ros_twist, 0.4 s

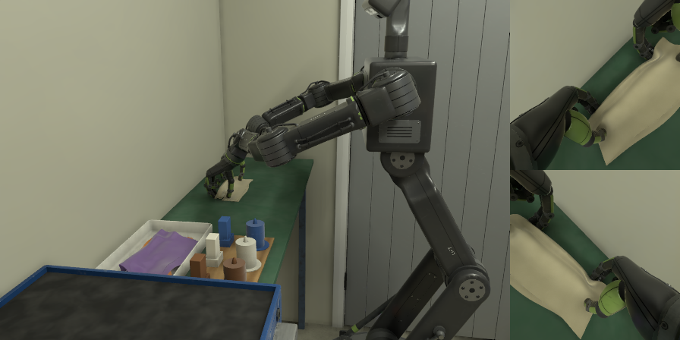R 568 -261 15, -1 0 -100, 99 17 -1, 36, tips 14 20 124, 24 70 125, 6 71 125, -10 40 66, -21 39 59. L 567 -73 16, -1 -1 -100, -98 20 1, 37, tips 16 -19 124, 24 -74 126, 6 -70 126, -10 -41 66, -22 -39 59. Base. Camera 177 1385 532, 17 -94 -28, -98 -17 -2

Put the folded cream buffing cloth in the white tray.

right_twist: {linear: {x: -0.014, y: -0.002, z: 0.001}, angular: {x: 0.00, y: 0.00, z: 0.00}}
right_gripper: {position: 0.023}
right_thumb: {thumb_x: -0.001, thumb_y: 0.014, thumb_z: -0.001}
right_index: {index_x: 0.000, index_y: -0.012, index_z: 0.000}
right_middle: {middle_x: 0.000, middle_y: -0.015, middle_z: 0.000}
right_ring: {ring_x: 0.000, ring_y: 0.000, ring_z: 0.000}
right_little: {little_x: 0.000, little_y: 0.000, little_z: 0.000}
left_twist: {linear: {x: -0.014, y: 0.003, z: -0.002}, angular: {x: 0.00, y: 0.00, z: 0.00}}
left_gripper: {position: 0.023}
left_thumb: {thumb_x: -0.001, thumb_y: -0.013, thumb_z: 0.000}
left_index: {index_x: 0.000, index_y: 0.020, index_z: 0.000}
left_middle: {middle_x: 0.000, middle_y: 0.016, middle_z: 0.001}
left_ring: {ring_x: 0.000, ring_y: 0.000, ring_z: 0.000}
left_little: {little_x: 0.000, little_y: 0.000, little_z: 0.000}
cmd_vel: {linear: {x: 0.000, y: 0.000}, angular: {z: 0.000}}
